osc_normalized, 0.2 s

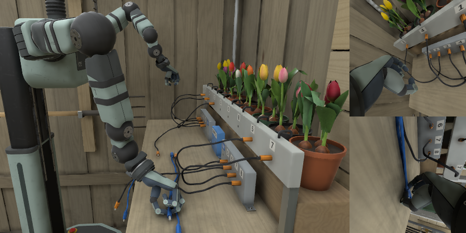R 441 -441 801, 9 -55 -83, 100 6 7, 1, tips 14 31 90, 15 52 91, 5 36 57, -8 34 51. L 484 261 1031, 0 0 -100, -77 -64 0, 12, tips 14 -22 90, 14 -57 91, 6 -37 63, -8 -34 55. Base. Camera 429 -961 1198, 5 96 -26, 100 -6 -1

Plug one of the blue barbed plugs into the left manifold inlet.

[-0.005, -0.025, 0.069, 0.000, 0.000, 0.000, 1.00, 0.013, 0.075, -0.074, 0.018, -0.069, -0.069, 0.000, 0.000, -0.011, 0.000, 0.000, -0.007, 0.000, 0.000, 0.000, 0.000, 0.000, 0.000, 0.70, 0.000, 0.000, 0.000, 0.000, 0.000, 0.000, 0.000, 0.000, 0.000, 0.000, 0.000, 0.000, 0.000, 0.000, 0.000]
